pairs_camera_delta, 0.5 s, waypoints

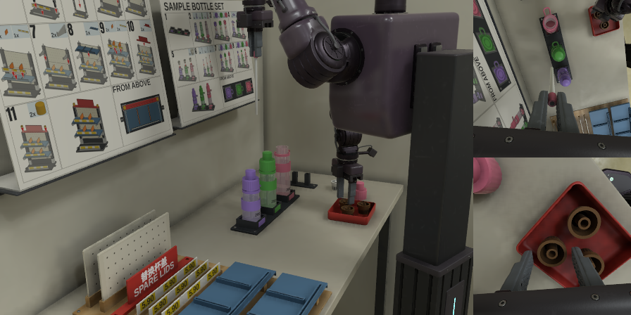R 353 129 1601, 2 96 28, 36 26 -90, 51. L 57 -315 1483, 4 95 30, 66 20 -72, 11. Base. Camera 632, -3 -96 -28

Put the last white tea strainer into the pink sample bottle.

R: position x=+2 y=-51 z=+47 rotation rx=+0.2 ry=+0.0 rz=-0.1 | L: position x=+0 y=+0 z=+0 rotation rx=+0.0 ry=-0.1 rz=+0.0 grip=-2 | base forward=-1 left=+0 turn_left=+0.0
